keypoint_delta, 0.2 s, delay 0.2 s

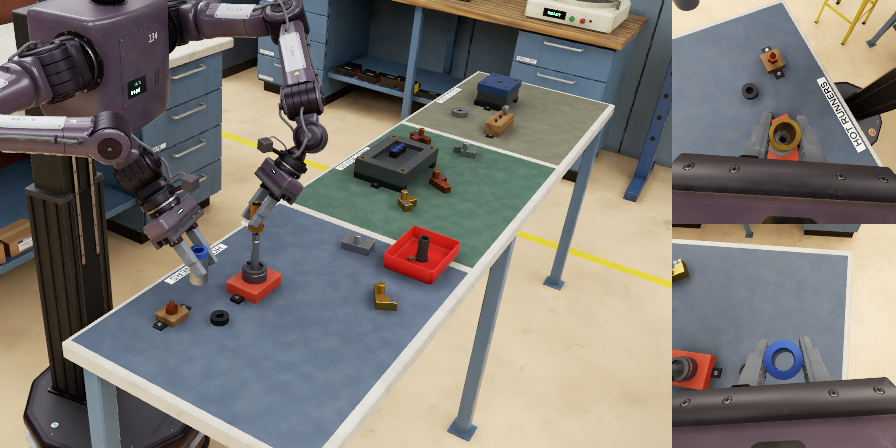R -178 760 1142, 58 79 -19, -32 0 -95, 34. L -112 780 1361, -53 79 -30, -49 0 87, 26. Base. Camera 964, 4 50 87, 100 -8 0

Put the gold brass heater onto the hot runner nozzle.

R500499500497501491503501510 L500509502513499476487499522 B500500500
